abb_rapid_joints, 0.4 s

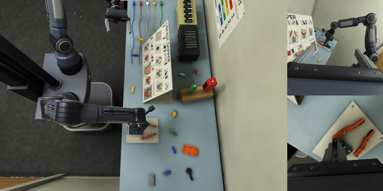R joints -3 36 -12 89 -16 54 139, 516 -271 846, 0 0 -100, 69 -73 0, 12. L joints 36 15 10 104 59 90 77, 419 200 1085, 16 -98 -7, -91 -18 37, 110. Torso joints 441. Base. Camera 542 -432 1917, 0 30 -96, 100 -3 -1
T_ROB_R: MoveAbsJ [-3.1,36.2,-11.8,88.8,-15.8,54.0,139.3], vmax, fine, tool0;
T_ROB_R: g_MoveTo 11.7;
T_ROB_L: MoveAbsJ [36.1,15.2,10.3,103.5,59.4,90.4,76.6], vmax, fine, tool0;
T_ROB_L: g_MoveTo 110.0;
Set_torso [440.8];
Set_base [0.0,0.0,0.0];

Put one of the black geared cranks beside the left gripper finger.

T_ROB_R: MoveAbsJ [-2.9,36.8,-11.9,89.3,-15.8,53.0,139.3], vmax, fine, tool0;
T_ROB_R: g_MoveTo 0.0;
